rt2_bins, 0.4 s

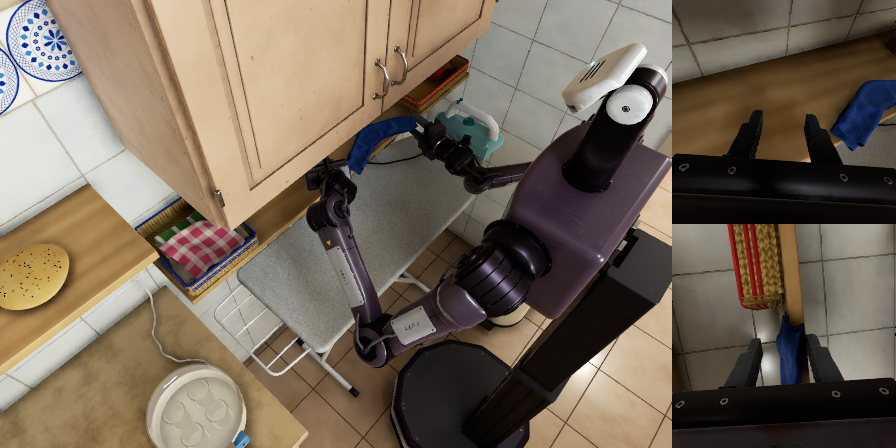R 577 -281 1140, 96 -28 -10, -10 3 -99, 47. L 618 94 1229, 75 -43 -50, -50 -87 0, 44. Base. Camera -4 674 2140, 41 -42 -81, -73 -68 -2

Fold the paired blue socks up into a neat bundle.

0 128 127 134 128 128 128 181 128 128 128 128 128 128 153 128 128 128
